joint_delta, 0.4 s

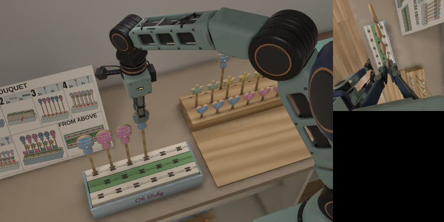R joints -37 30 1 84 -1 66 -51, 460 334 295, 1 0 -100, 100 0 1, 7. Torso joints 435. Base. Camera -210 452 1095, 62 -18 -76, -32 -95 -3

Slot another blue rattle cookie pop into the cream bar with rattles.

R500504501508499488501498 B500500500
